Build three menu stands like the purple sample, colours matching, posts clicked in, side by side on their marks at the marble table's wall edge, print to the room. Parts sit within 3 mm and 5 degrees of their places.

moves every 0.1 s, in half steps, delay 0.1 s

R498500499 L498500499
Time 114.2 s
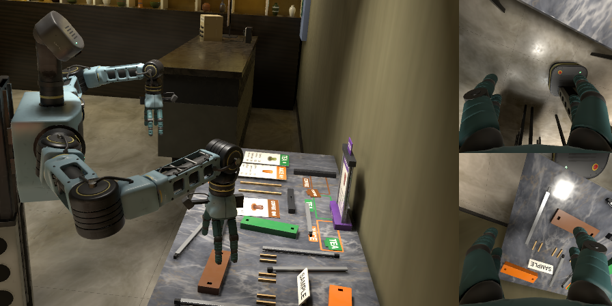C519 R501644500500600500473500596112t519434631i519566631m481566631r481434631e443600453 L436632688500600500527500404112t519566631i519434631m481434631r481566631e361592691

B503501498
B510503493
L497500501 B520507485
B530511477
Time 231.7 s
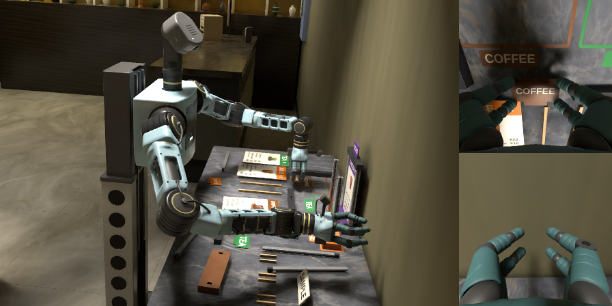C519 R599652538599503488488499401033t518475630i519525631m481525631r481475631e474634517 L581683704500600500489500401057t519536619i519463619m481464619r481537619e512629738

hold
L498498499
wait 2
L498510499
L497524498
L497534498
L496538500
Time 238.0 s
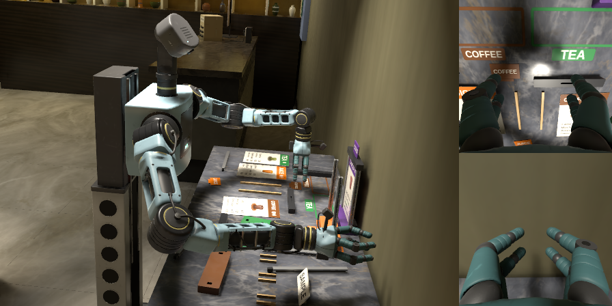C519 R597652518599503488488499401033t518475630i519525631m481525631r481475631e472634498 L579669683500600500489500401112t519565631i519436631m481436631r481564631e511625718

Lm500499500r500501500
L497494494500506500500t500490500i500510500m500510500r500490500
L494484483499518497500t500487500i500512500m500512500r500488500
L489474459497536494500t500488500i500511500m500512500r500488500
L481472427497554489500t500489500i500511500m500511500r500489500
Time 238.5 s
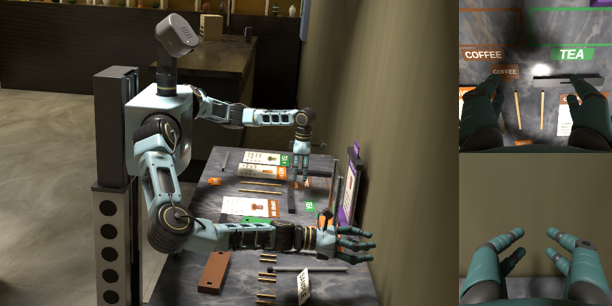C519 R597652518599503488488499401033t518475630i519525631m481525631r481475631e472634498 L579668682501600500484500401096t519555631i519443632m481443631r481557631e512625718

L476474399497566489500t500489500i500511500m500511500r500489500
L473482377500574488500t500495500i500511500m500510500r500490500
L470490366501578489500t500495500i500504500m500504500r500496500
L470496366503580490500t500498500i500504500m500503500r500496500
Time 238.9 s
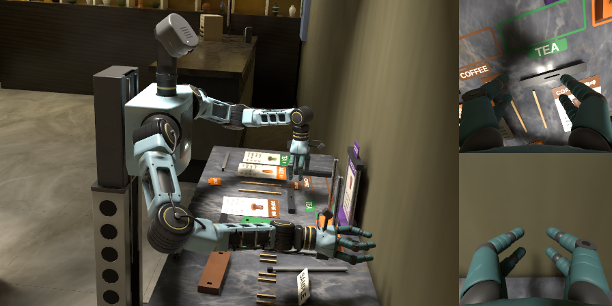C519 R597652518599503488488499401033t518475630i519525631m481525631r481475631e472634498 L575664667506600498451501413075t519545631i519454631m481455631r481546631e515627714

L468502369502580492500t500496500i500503500m500504500r500496500
L467504378504580493500t500499500i500501500m500502500r500499500
L468504386504580493500t500497500i500504500m500504500r500496500
L469504393505580496500t500501500i500500499m500499500r500500499e534498443
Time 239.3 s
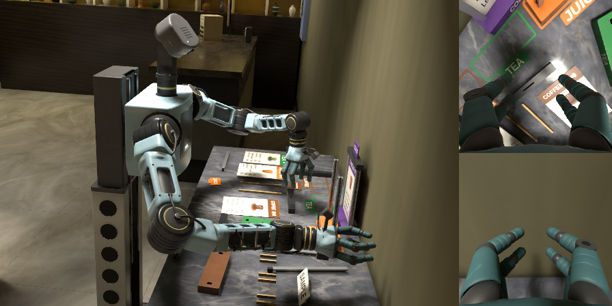C519 R597652518599503488488499401033t518475630i519525631m481525631r481475631e472634498 L571665647509600497419506442070t519542631i519457631m481457631r481543631e520629705

L471502401506578497500m500499500
L472502411506578497500i500499500r500501500
L473502421506578497500
L474502428507580499500
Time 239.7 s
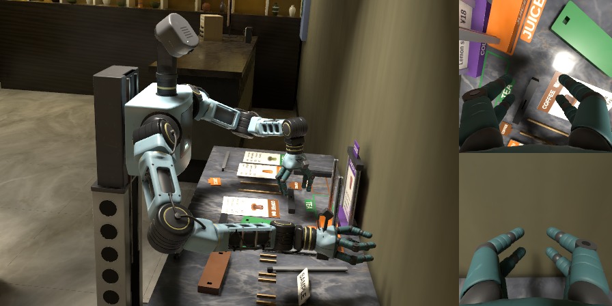C519 R597652518599503488488499401033t518475630i519525631m481525631r481475631e472634498 L566665631510599496402509481070t519543631i519457631m481457631r481543631e525628697

L475500435507580499500
L475500442507580499500
L477498448507580499500
L480498454506580501500
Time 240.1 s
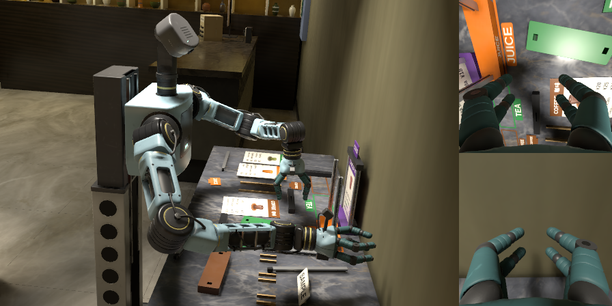C519 R597652518599503488488499401033t518475630i519525631m481525631r481475631e472634498 L563665621509600497403509524070t519543631i519457631m481457631r481543631e528627690

L480498459506580501500
L482498462506580501500
L482498467506578501500
L484498471506578501500
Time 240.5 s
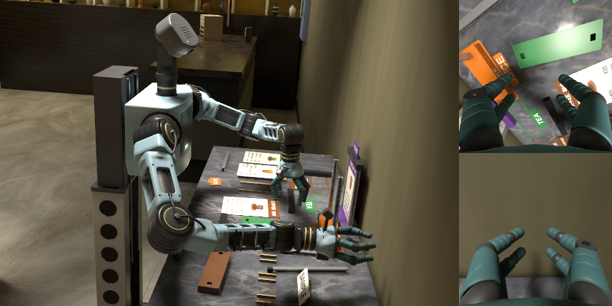C519 R597652518599503488488499401033t518475630i519525631m481525631r481475631e472634498 L560665614507600497423507563070t519543631i519457631m481457631r481543631e530625685

L485498473505580503500
L486498476505580503500
L487498479505580503500
L487500481503580502500e510482483
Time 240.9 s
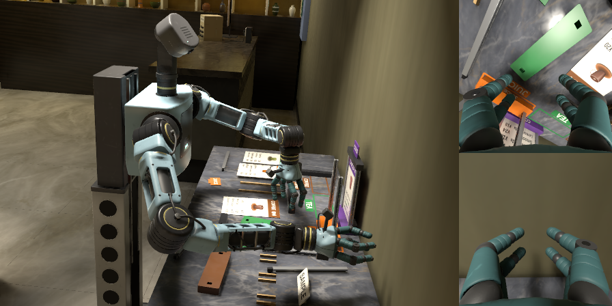C519 R597652518599503488488499401033t518475630i519525631m481525631r481475631e472634498 L558665609504600498456504590070t519543631i519457631m481457631r481543631e531623681

L488500484503580504500
L490502485503580504500
L492502486503576504500
L492502489503566504500
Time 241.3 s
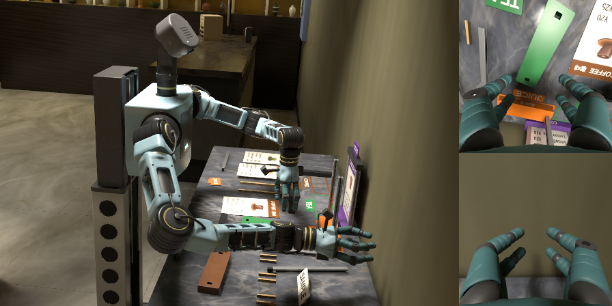C519 R597652518599503488488499401033t518475630i519525631m481525631r481475631e472634498 L556666606502600499498501600070t519543631i519457631m481457631r481543631e532621679

L495502493503552504500
L496502495502536501500
L497500498500524500500
L497500501500514500500
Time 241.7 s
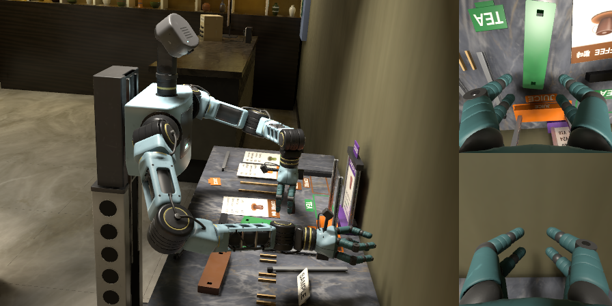C519 R597652518599503488488499401033t518475630i519525631m481525631r481475631e472634498 L555666605500600500525500597070t519543631i519457631m481457631r481543631e533620678

hold
hold
hold
hold
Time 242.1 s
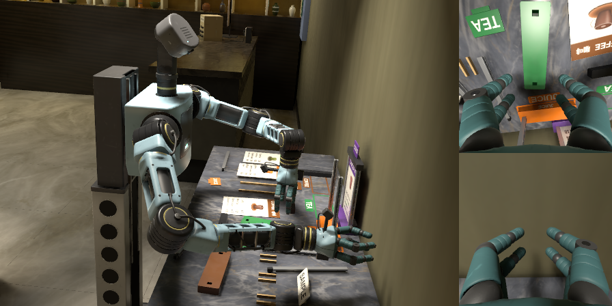C519 R597652518599503488488499401033t518475630i519525631m481525631r481475631e472634498 L555666605500600500530500595070t519543631i519457631m481457631r481543631e533620678

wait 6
L498528503
L497558501
L497586501
L497592498
L496586500
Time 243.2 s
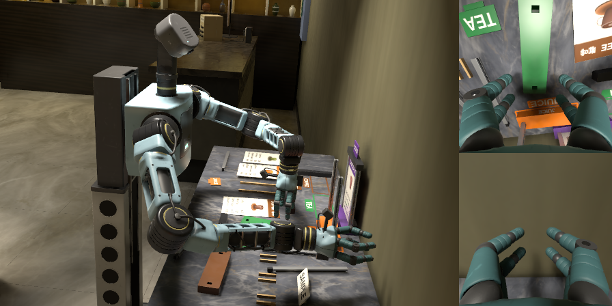C519 R597652518599503488488499401033t518475630i519525631m481525631r481475631e472634498 L555675605500600500530500595070t519543631i519457631m481457631r481543631e531624677

L497572501
L497552501
L499534502
hold
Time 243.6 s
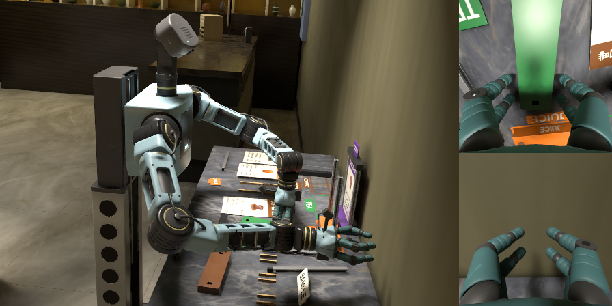C519 R597652518599503488488499401033t518475630i519525631m481525631r481475631e472634498 L555686604500600500530500595070t519543631i519457631m481457631r481543631e530628677

L499508502498502499500
hold
Lt500494500i500506500m500505500r500494500
Lt500488500i500512500m500511500r500488500
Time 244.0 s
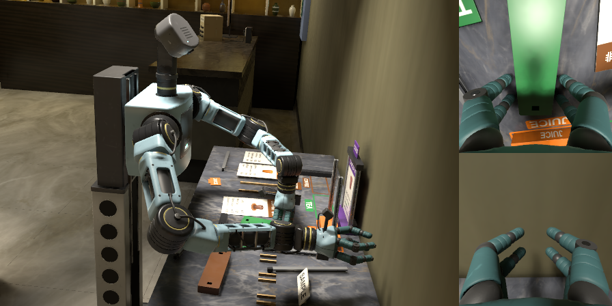C519 R597652518599503488488499401033t518475630i519525631m481525631r481475631e472634498 L555688604500600500530500595070t519543631i519457631m481457631r481543631e529629677

Lt500488500m500511500
Lt500493500i500511500m500511500r500489500
Lt500499500i500502500m500501500r500499500
Lt500489498i500518497m500517497r500484497
Lt500478494i500533490m500532490r500468490
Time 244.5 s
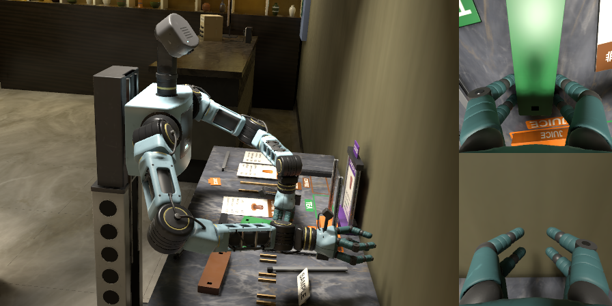C519 R597652518599503488488499401033t518475630i519525631m481525631r481475631e472634498 L555688604500600500531500595052t519533631i519466631m481466631r481534631e529629677

Lt500471490i500543483m500542483r500458483
L497496501t500472491m500541484r500459484
L497488501
L497476501
L497452501
L498438503
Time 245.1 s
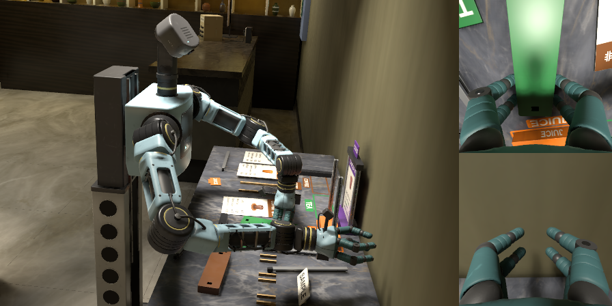C519 R597652517599503488488499401033t518475630i519525631m481525631r481475631e472634497 L555686604500600499531500595051t519533631i519466631m481466631r481533631e530628677

L498444503
L498460503e508480498
Le506486497
L499488502502500501500
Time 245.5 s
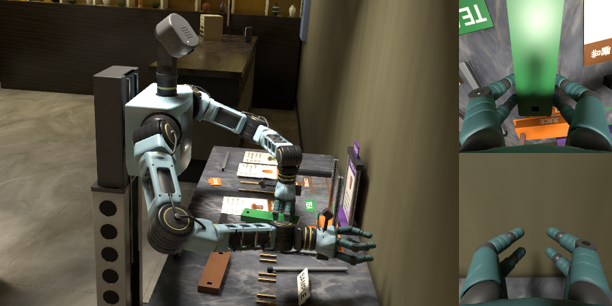C519 R597652518599503488488499401033t518475630i519525631m481525631r481475631e472634498 L555679604501600499531500595051t519533631i519466631m481466631r481533631e531625678

hold
hold
L503492511499486502500
L508488523496470500500
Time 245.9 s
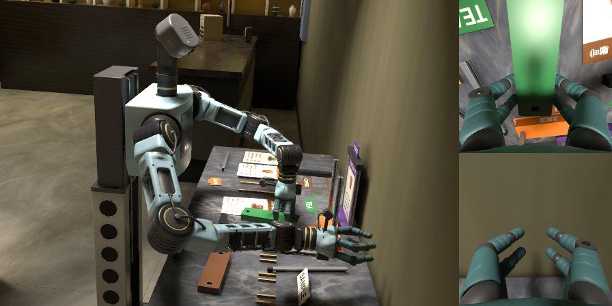C519 R597652518599503488488499401033t518475630i519525631m481525631r481475631e472634497 L555679605501600500529500596051t519533631i519466631m481466631r481533631e531625678

L519482543494450499500
L528480560494436499500
L539476577495428502500
L547476591495424502500
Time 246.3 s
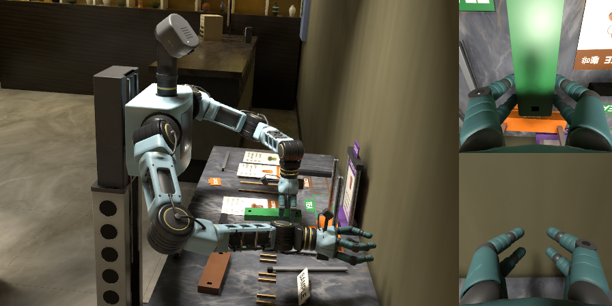C519 R597652518599503488488499401033t518475630i519525631m481525631r481475631e472634497 L560676612503600497500503600051t519533631i519466631m481466631r481533631e530625685

L554476604495424502500
L555478614496422503500
L556482625495422504500
L554486632497422505500e473486572
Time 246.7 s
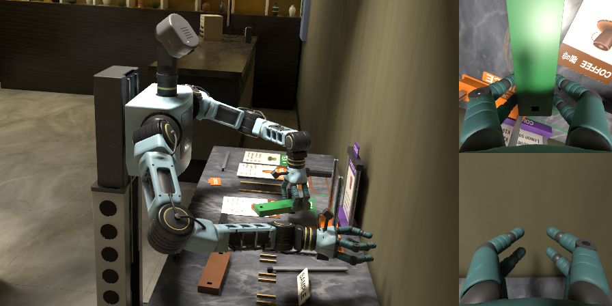C519 R597652518599503488488499401033t518475630i519525631m481525631r481475631e472634497 L568674629504600495459506591051t519533631i519466631m481466631r481533631e527625696

L550490636497422505500e470486570
L545496636499422506500e470488561
L539500634501424507500e471486555
L535506630502424505500
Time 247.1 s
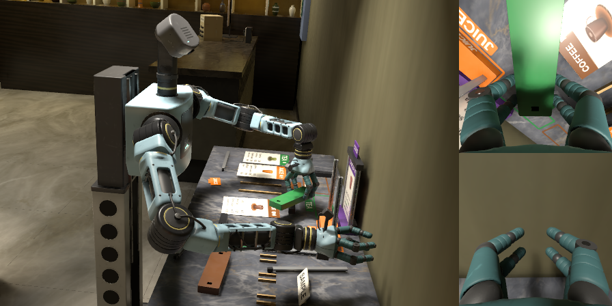C519 R597652518599503488488499401033t518475630i519525631m481525631r481475631e472634497 L576673649503600496425505566051t519533631i519466631m481466631r481533631e522623707

L528510617503424506500
L523512602504424505500
L516512578504432505500
L512510557503444504500
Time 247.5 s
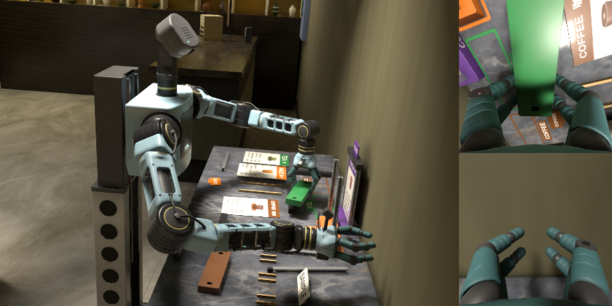C519 R597652518599503488488499401033t518475630i519525631m481525631r481475631e472634497 L581676667501600499405501531051t519533631i519466631m481466631r481533631e518622713

L506506533501460503500
L503502520501474503500
L501500510500484500500
hold
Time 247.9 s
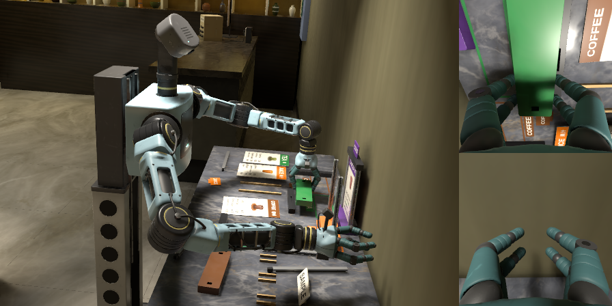C519 R597652518599503488488499401033t518475630i519525631m481525631r481475631e472634497 L582677671500600500401500513051t519533631i519466631m481466631r481533631e518622713

L499496502498496499500
hold
hold
hold
L496494500497500501500
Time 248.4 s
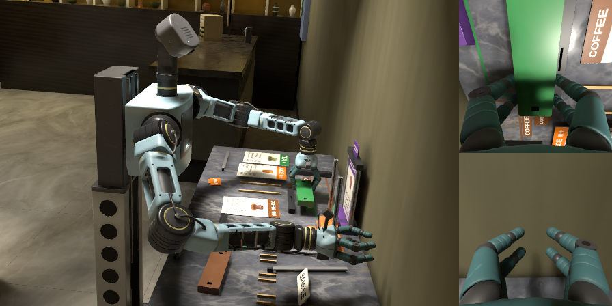C519 R597652518599503488488499401033t518475630i519525631m481525631r481475631e472634497 L582678671500600500401500511051t519533631i519466631m481466631r481533631e518622713

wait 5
L498494499
hold
L497494496
hold
hold
hold
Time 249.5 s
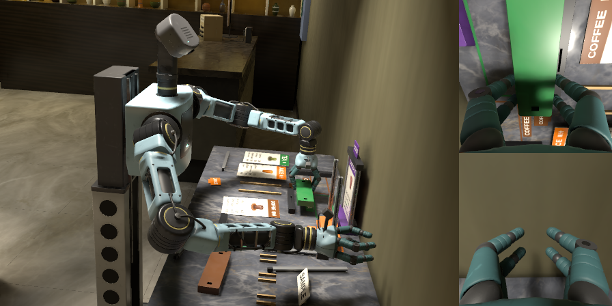C519 R597652518599503488488499401033t518475630i519525631m481525631r481475631e472634497 L582678671500600500401500511051t519533631i519466631m481466631r481533631e518622713

L497494501
hold
L507498499
L527504497
L544510495496500500500
L555512492
L559514492497502498500
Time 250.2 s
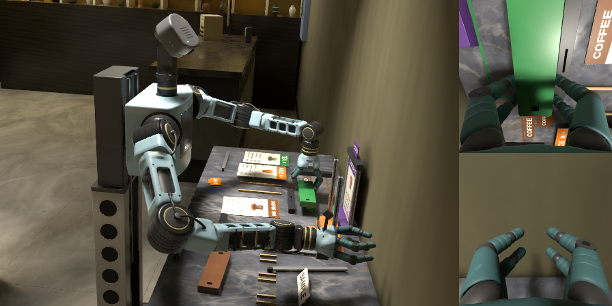C519 R597652518599503488488499401033t518475630i519525631m481525631r481475631e472634497 L587679671499600499401499511051t519533631i519466631m481466631r481533631e521623708

L559514492497502498500
L559514492
L561514493
L550518493497500498500
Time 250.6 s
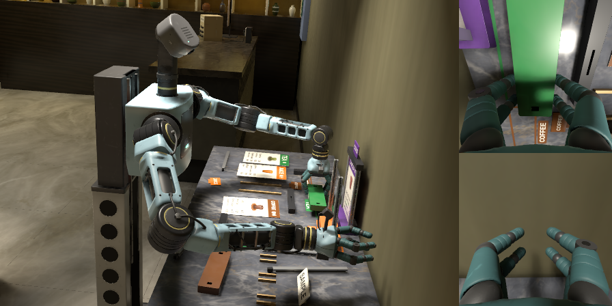C519 R597652518599503488488499401033t518475630i519525631m481525631r481475631e472634497 L596682669499600498401500512051t519533631i519466631m481466631r481533631e526623699

L532520495
L513522498
L502516501
L497510501
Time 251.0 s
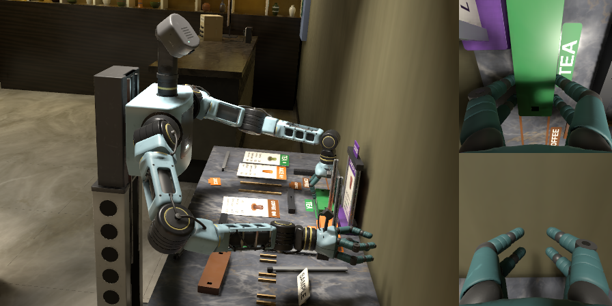C519 R597652518599503488488499401033t518475630i519525631m481525631r481475631e472634497 L602686669500600498401500512051t519533631i519466631m481466631r481533631e529623693

L497502501
hold
hold
hold
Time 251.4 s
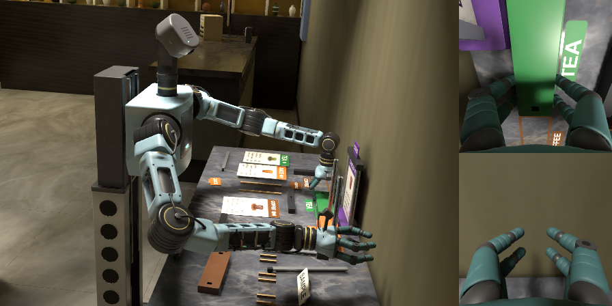C519 R597652518599503488488499401033t518475630i519525631m481525631r481475631e472634497 L602688669500600498401500512051t519533631i519466631m481466631r481533631e529623692

L497498501500500500500t500486498i500523495m500522495r500478495
Lt500500501i500499500m500501500r500501500
Lt500502500i500498500m500498500r500502500
Lt500504500i500496500m500496500r500504500
L497498501t500508500i500492500m500492500r500508500
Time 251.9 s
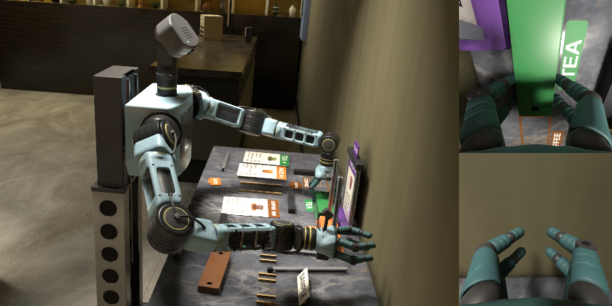C519 R597652518599503488488499401033t518475630i519525631m481525631r481475631e472634497 L602688669500600498401500512057t519536631i519463631m481463631r481536631e529623692

Lt500508500i500492500m500492500r500508500
Lt500505500i500495500m500495500r500505500
hold
L497494501
L497486501
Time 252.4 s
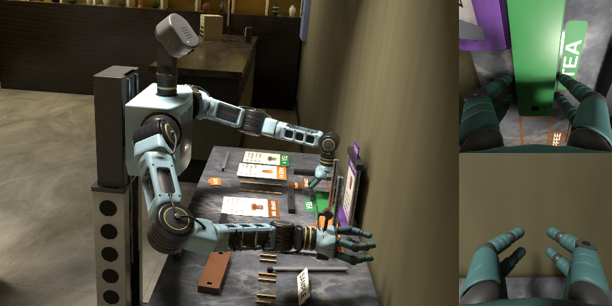C519 R597652518599503488488499401033t518475630i519525631m481525631r481475631e472634497 L602688669500600498401500512070t519543631i519457632m481457631r481543631e529623692

L497474501
L496462503
L496454503
L496450503
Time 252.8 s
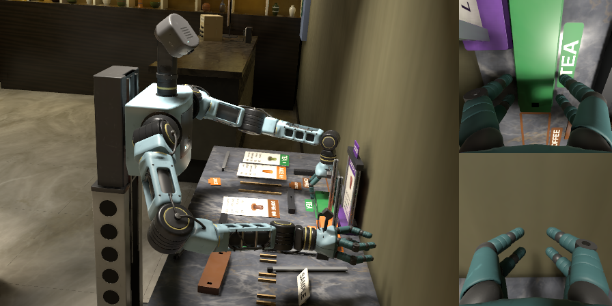C519 R597652518599503488488499401033t518475630i519525631m481525631r481475631e472634497 L602684669500600498401500512070t519543631i519457632m481457631r481543631e529622694

L496458503
L497472501
hold
hold
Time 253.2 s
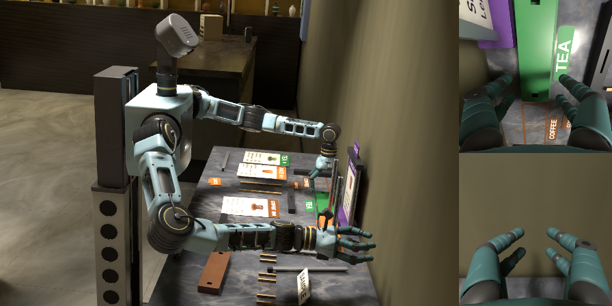C519 R597652518599503488488499401033t518475630i519525631m481525631r481475631e472634497 L602678669500600498401500512070t519543631i519457632m481457631r481543631e529620695

hold
hold
L476486505501502503500
L452474508503502504500e482496545
L419462514502502505500e463498578
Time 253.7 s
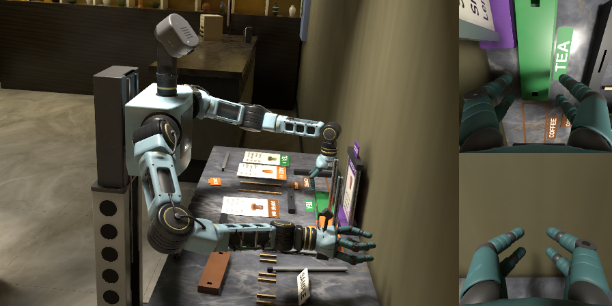C519 R597652518599503488488499401033t518475630i519525631m481525631r481475631e472634497 L601677669500600498401500512070t519543631i519457632m481457631r481543631e528620697

L392458517502502505500e449498595
L368456518502502505500e435498603
L357454518
L349454516
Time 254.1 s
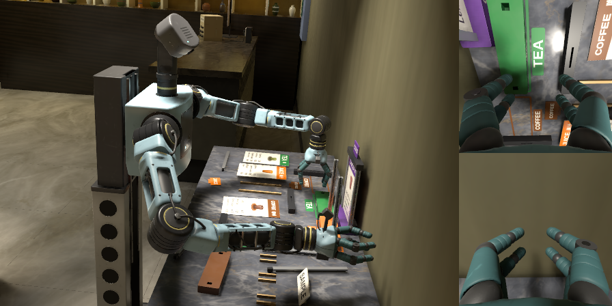C519 R597652518599503488488499401033t518475630i519525631m481525631r481475631e472634497 L585670671498600499401498513070t519543631i519457632m481457631r481543631e519620713

L350456514499498502500
L366464510498498499500
L392474508497496498500
L431484505
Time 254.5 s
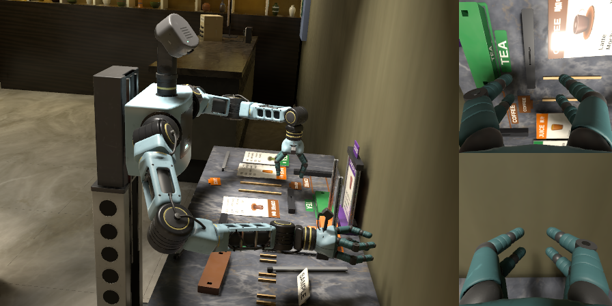C519 R597652518599503488488499401033t518475630i519525631m481525631r481475631e472634498 L563664673500600499401500512070t519543631i519457632m481457631r481543631e506616726

L462492502497498501500
hold
hold
hold
